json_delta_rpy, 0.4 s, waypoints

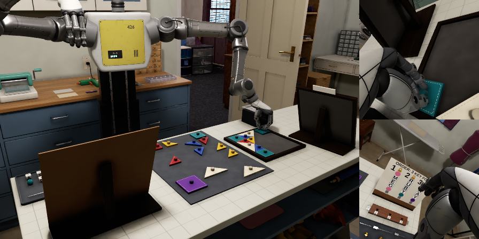R 531 -238 1318, 0 0 -100, 100 0 0, 104, tips 9 -10 133, 25 112 135, 7 113 135, -11 113 131. L 483 612 852, 0 0 -100, -57 -82 0, 6, tips 17 -38 134, 25 -63 135, 7 -59 135, -11 -47 60. Base. Camera 1603 -327 1423, -86 37 -35, 39 92 0

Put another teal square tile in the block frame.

{"right": {"position": {"x": 0.3, "y": 0.2, "z": -0.2}}, "left": {"position": {"x": 0.0, "y": 0.1, "z": 1.6}, "grip": 0.20, "thumb": {"thumb_x": -1.2, "thumb_y": 8.9, "thumb_z": -0.2}, "index": {"index_x": 0.2, "index_y": -7.8, "index_z": 0.2}, "middle": {"middle_x": 0.0, "middle_y": -10.1, "middle_z": 0.1}, "ring": {"ring_x": 0.0, "ring_y": 1.0, "ring_z": 2.5}}}
